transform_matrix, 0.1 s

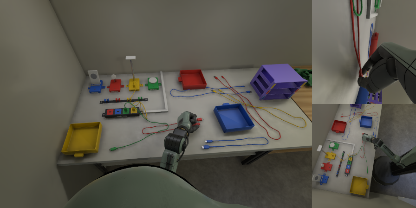R 433 -350 25, -1 -83 -56, 100 -5 5, 0, tips 19 43 147, 21 70 149, 8 54 76, -14 50 69. Base. Head -17 51. Camera 103 -23 720, 59 -18 -78, -29 -96 0
matrix: 0.069 0.998 -0.011 0.433 0.559 -0.048 -0.828 -0.350 -0.827 0.051 -0.560 0.025; gripper: 0.000; thumb: 0.019 0.043 0.147; index: 0.021 0.070 0.149; middle: 0.008 0.054 0.076; ring: -0.014 0.050 0.069
base: 0.000 0.000 0.000
head: -0.298 0.899

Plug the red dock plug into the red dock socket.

matrix: 0.057 0.998 0.003 0.437 0.614 -0.032 -0.789 -0.328 -0.788 0.047 -0.614 0.051; thumb: 0.020 0.046 0.147; index: 0.022 0.066 0.148; ring: -0.014 0.052 0.067
head: -0.295 0.898
